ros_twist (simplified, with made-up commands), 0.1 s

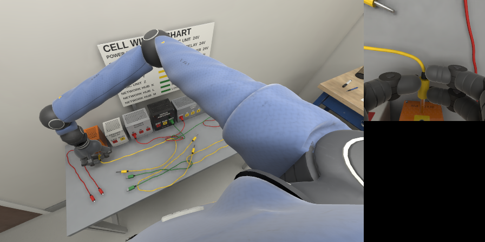R 628 205 57, 5 -1 -100, -1 100 -1, 5, tips 0 -16 159, 15 10 160, -15 14 161. Base. Head -26 52. Camera 126 -33 828, 56 -27 -79, -44 -90 0

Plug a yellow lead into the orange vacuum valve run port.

twist: {linear: {x: 0.025, y: -0.001, z: -0.021}, angular: {x: 0.01, y: -0.02, z: -0.01}}
gripper: {position: 0.000}
thumb: {thumb_x: 0.000, thumb_y: 0.000, thumb_z: 0.000}
index: {index_x: 0.000, index_y: 0.000, index_z: 0.000}
middle: {middle_x: 0.000, middle_y: 0.000, middle_z: 0.000}
cmd_vel: {linear: {x: 0.000, y: 0.000}, angular: {z: 0.00}}
head: {pan: 0.00, tilt: 0.00}
